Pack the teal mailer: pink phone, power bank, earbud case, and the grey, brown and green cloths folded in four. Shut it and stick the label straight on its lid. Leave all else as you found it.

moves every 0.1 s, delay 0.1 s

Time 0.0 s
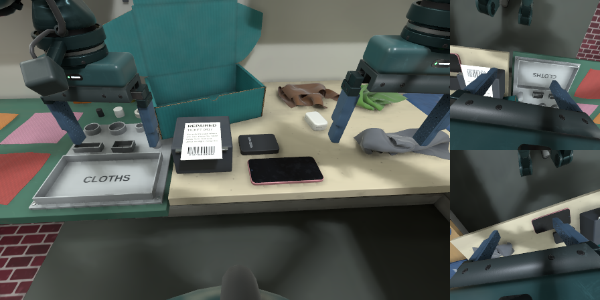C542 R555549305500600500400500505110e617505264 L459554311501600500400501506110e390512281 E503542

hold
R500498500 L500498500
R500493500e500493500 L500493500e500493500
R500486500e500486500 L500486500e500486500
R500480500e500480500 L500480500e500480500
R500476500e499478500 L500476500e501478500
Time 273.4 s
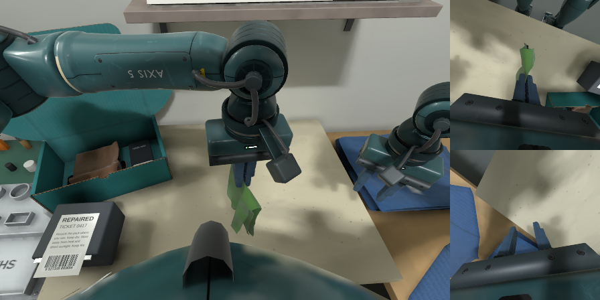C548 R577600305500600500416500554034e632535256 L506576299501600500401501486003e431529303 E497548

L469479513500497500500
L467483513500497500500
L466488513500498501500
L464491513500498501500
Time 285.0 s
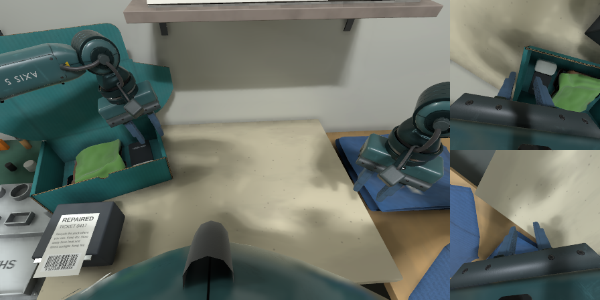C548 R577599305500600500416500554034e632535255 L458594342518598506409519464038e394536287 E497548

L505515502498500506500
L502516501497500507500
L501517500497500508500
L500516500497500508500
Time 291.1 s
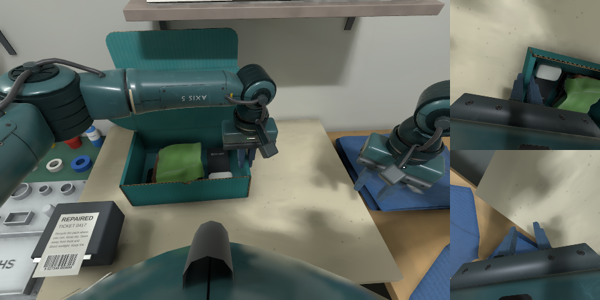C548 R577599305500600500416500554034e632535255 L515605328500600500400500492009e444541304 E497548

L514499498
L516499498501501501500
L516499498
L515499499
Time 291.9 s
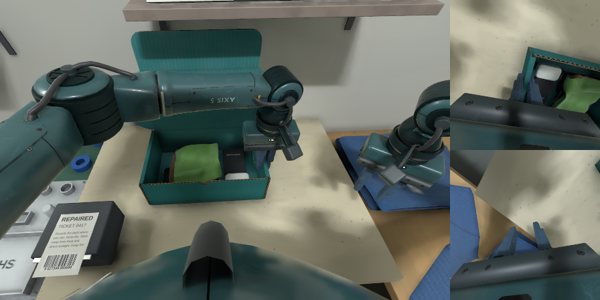C548 R577599305500600500416500554034e632535255 L526605327500600500400500495009e455541303 E497548

hold
L500499500
hold
hold
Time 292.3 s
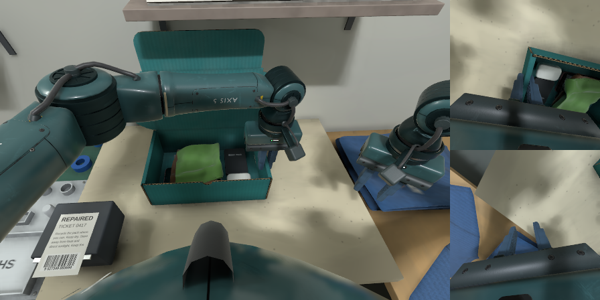C548 R577599305500600500416500554034e632535255 L526605327500600500400500495009e455541303 E497548

hold
B497500500
B486500500
B470500500
B455500500
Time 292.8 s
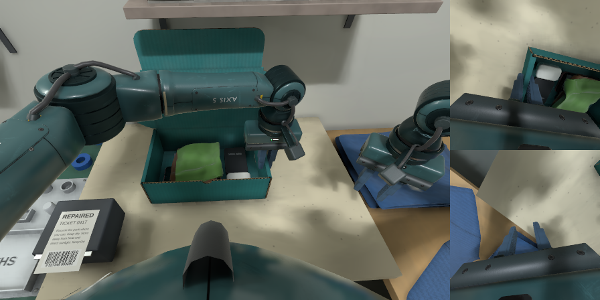C548 R577599305500600500416500554034e632534254 L526605327500600500400500495009e455541302 E497548

R500499497 B446500500
B444500500
B448500500
B459500500
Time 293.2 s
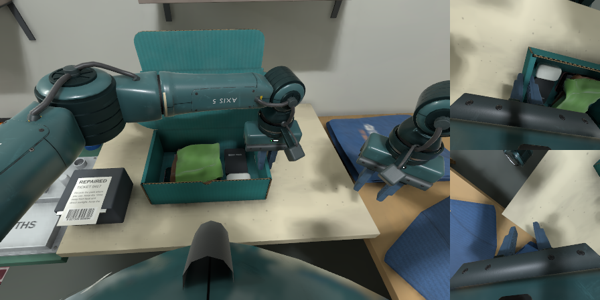C548 R577599305500600500416500554034e632535256 L526605327500600500400500495009e455541303 E497548

B475500500
hold
hold
hold
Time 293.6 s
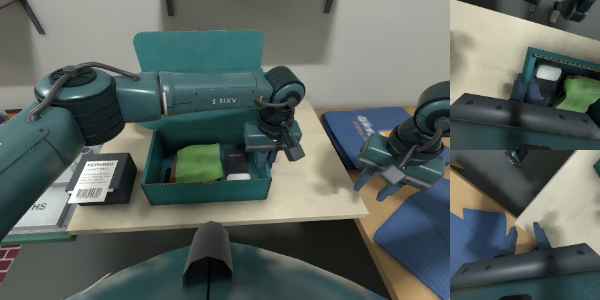C548 R577599305500600500416500554034e632535255 L526605327500600500400500494009e455541303 E497548

hold
hold
hold
hold
L500500500500500500519
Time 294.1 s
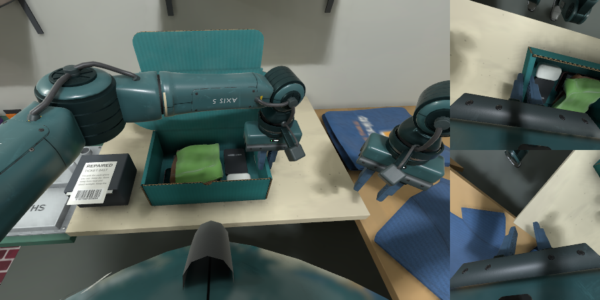C548 R577599305500600500416500554034e632535255 L526605327500600500400500494009e455541303 E497548

hold
hold
hold
hold
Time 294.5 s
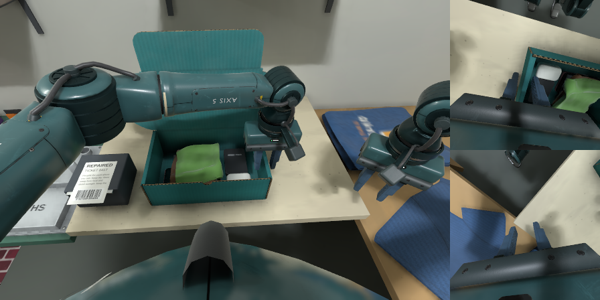C548 R577599305500600500416500554034e632535256 L526605327500600500400500494028e455541303 E497548

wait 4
L500501500
hold
hold
hold
L500494500
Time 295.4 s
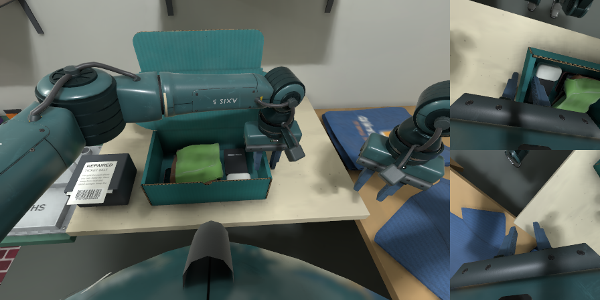C548 R577599305500600500416500554034e632535256 L526606327500600500400500494028e455541303 E497548

L500488500
L500481500
L499478500500499500506
L496475500499497499500
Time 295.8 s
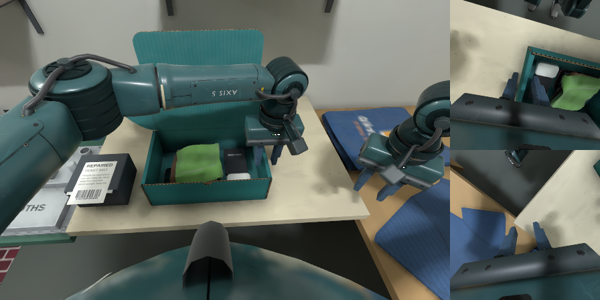C548 R577599305500600500416500554034e632535256 L526599327500600500400500494033e455538304 E497548

L491475500498495498500
L485477500496492496500
L480477500495490495500
L475478500494488494500
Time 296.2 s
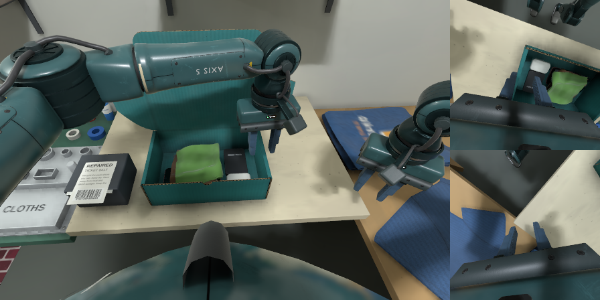C548 R577599305500600500416500554034e632535255 L520589327505600496402505483034e446534304 E497548

L472479500494486493500
L470479501494485492500
L470479501493485492500
L470478500493485493500
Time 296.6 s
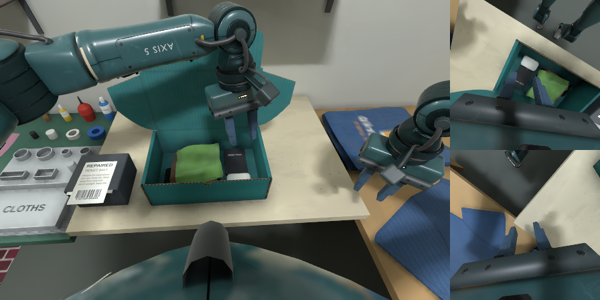C548 R577599305500600500416500554034e632535255 L510581327516598490407512465034e434533304 E497548

L471478500493485493500
L471478501493485493500
L471479501493485493500
L471479501493485493500
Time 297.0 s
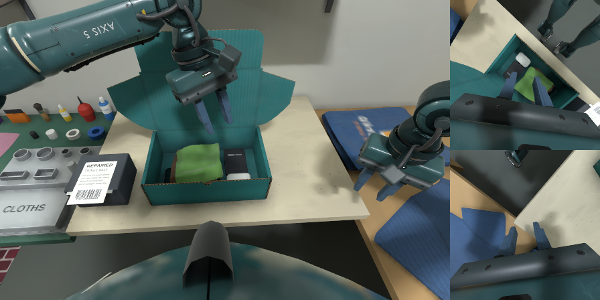C548 R577599305500600500416500554034e632535255 L496570328531594485420517442034e415533299 E497548

L471478502493485492500
L471478503493485492500
L472478504493485493500
L474478505493486493500
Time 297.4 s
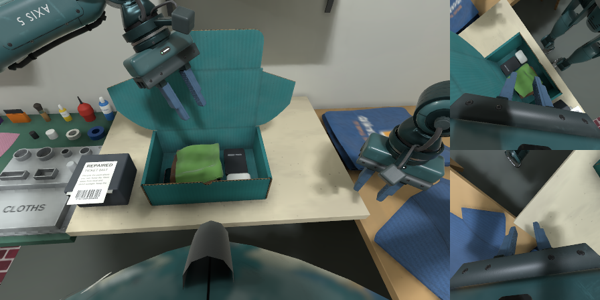C548 R577599305500600500416500554034e632535255 L484561329544588485437518424034e403533293 E497548

L474477507494485493500
L475478509494485493500
L476477510493485492500
L477477511493485492500
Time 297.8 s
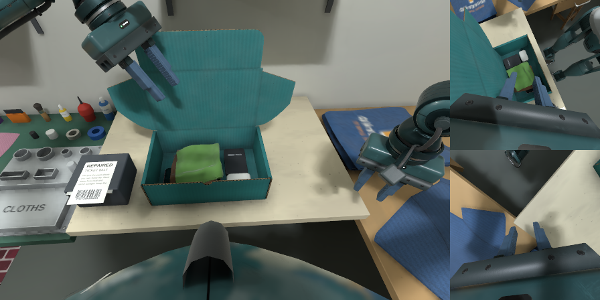C548 R577599305500600500416500554034e632535256 L475553332555583487454517413034e396532288 E497548

L477478512494485493500
L477478512494485493500
L477477512493485492500
L477477513493485492500
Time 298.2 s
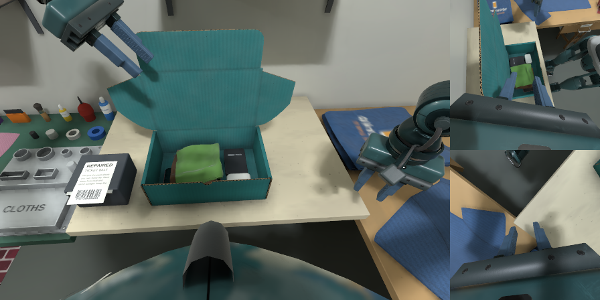C548 R577599305500600500416500554034e632535256 L464542337567574494479511403034e390531283 E497548

L478478513494486493500
L481483515495487494500
L485488518495489495500
L490493521496491496500e503495502
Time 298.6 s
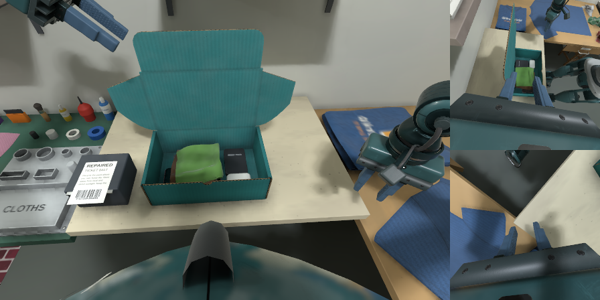C548 R577599305500600500416500554034e632535256 L456535344574567501498504400034e388530281 E497548

L495497523497493497500
L498501520498495498500
L499502515499497498500
L499502509
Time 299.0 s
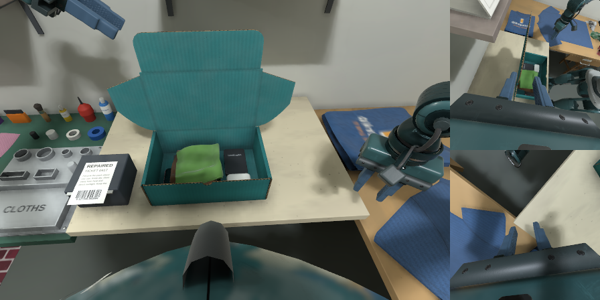C548 R577600305500600500416500554034e632535255 L454535352576564504506500400034e391529284 E497548

L500500503
hold
hold
L502502500500500500486
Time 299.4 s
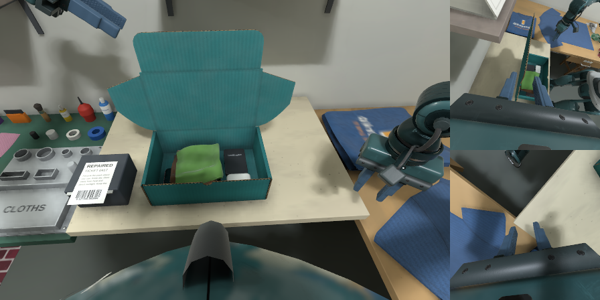C548 R577600305500600500416500554034e632535256 L454535353577564505506500400034e392529284 E497548

L505505500
L509508500
L512510501
L513510501
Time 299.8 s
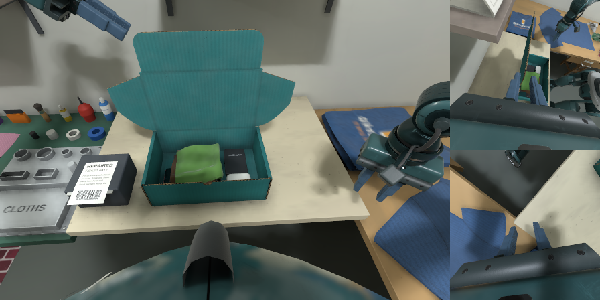C548 R577600305500600500416500554034e632535256 L457537353577564505506500400020e392531284 E497548

L513511500
L512511500500499500500
L512511500
L510508501
